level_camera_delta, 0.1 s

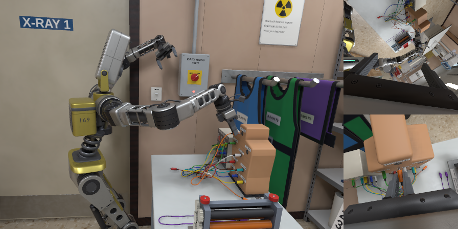R 300 294 954, 48 88 6, 11 0 -99, 11. L -23 -7 1373, 28 62 -73, 73 -64 -26, 110. Base. Camera 1385, 1 23 97, 100 -4 0

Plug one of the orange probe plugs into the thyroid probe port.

R508499501500500500489 L500500500 B500500500
